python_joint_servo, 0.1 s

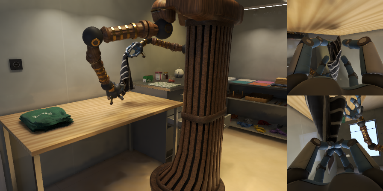R joints 50 73 -81 111 106 -51 -68, 658 26 1270, 8 86 -50, -54 46 70, 5, tips 0 -15 174, 12 -3 173, 2 10 172, -12 -2 173. L joints 74 87 -145 114 59 22 -48, 550 243 959, 52 -75 -40, 43 64 -64, 71, tips 0 45 179, 46 0 179, 0 -46 179, -46 0 179. Torso joints 469. Base. Camera -763 1294 1319, 68 -70 -22, -72 -69 0
right.servo_j([0.866, 1.273, -1.413, 1.944, 1.849, -0.889, -1.192])
right.gripper.move(0.005)
right.move_thumb(0.000, -0.015, 0.174)
right.move_index(0.012, -0.003, 0.173)
right.move_middle(0.002, 0.010, 0.172)
right.move_ring(-0.012, -0.002, 0.173)
left.servo_j([1.295, 1.511, -2.523, 1.998, 1.034, 0.382, -0.838])
left.gripper.move(0.071)
left.move_thumb(0.000, 0.045, 0.179)
left.move_index(0.046, 0.000, 0.179)
left.move_middle(0.000, -0.046, 0.179)
left.move_ring(-0.046, 0.000, 0.179)
torso.move(0.469)
base.move(0.000, 0.000, 0.000)

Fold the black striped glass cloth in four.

right.gripper.move(0.000)
right.move_thumb(0.000, 0.005, 0.160)
right.move_index(-0.018, 0.000, 0.149)
right.move_middle(0.000, -0.019, 0.149)
right.move_ring(0.019, 0.000, 0.148)
left.servo_j([1.142, 1.574, -2.560, 1.887, 0.872, 0.503, -0.618])
left.gripper.move(0.065)
left.move_thumb(0.000, 0.043, 0.178)
left.move_index(0.042, 0.000, 0.178)
left.move_middle(0.000, -0.043, 0.178)
left.move_ring(-0.043, 0.000, 0.178)
base.move(0.000, 0.000, 0.001)
